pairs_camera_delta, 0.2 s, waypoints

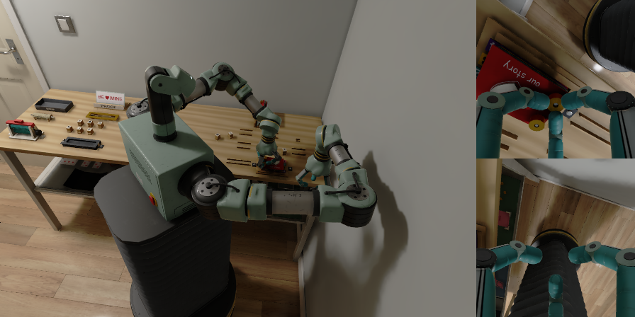R 280 101 1108, -5 72 69, -34 64 -69, 36, tips 0 -26 133, 23 13 133, -22 13 133. L 121 27 1362, -5 72 69, -51 58 -64, 16, tips 0 16 132, 14 -9 132, -13 -8 132. Base. Camera 990, 5 -72 -69

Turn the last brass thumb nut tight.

R: position x=+0 y=+0 z=+0 rotation rx=-0.1 ry=+0.0 rz=+0.0 grip=-1 thumb thumb_x=+0 thumb_y=+0 thumb_z=+0 index index_x=+0 index_y=+0 index_z=+0 middle middle_x=+1 middle_y=+0 middle_z=+0 | L: position x=+0 y=+1 z=+1 rotation rx=-2.0 ry=+28.1 rz=+27.0 grip=-15 thumb thumb_x=+0 thumb_y=-4 thumb_z=-2 index index_x=-4 index_y=+5 index_z=-3 middle middle_x=+6 middle_y=+2 middle_z=-3 | base forward=+0 left=+0 turn_left=+0.0
